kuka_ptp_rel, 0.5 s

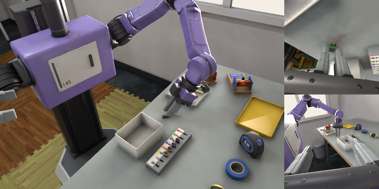R joints 142 132 73 138 125 91 -78, 298 -266 1037, 26 96 -13, 96 -25 9, 94. L joints 138 41 30 103 136 76 58, 467 176 827, -26 -47 -84, 87 -49 0, 17. Torso joints 578. Camera 917 -266 1452, -62 45 -65, 64 77 -7

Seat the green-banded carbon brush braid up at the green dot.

R: PTP_REL {A1 0.00, A2 -0.04, A3 -0.03, A4 0.00, A5 0.00, A6 -0.05, A7 0.03}
L: PTP_REL {A1 -1.01, A2 0.00, A3 -0.06, A4 -0.04, A5 0.01, A6 -0.98, A7 -0.06}
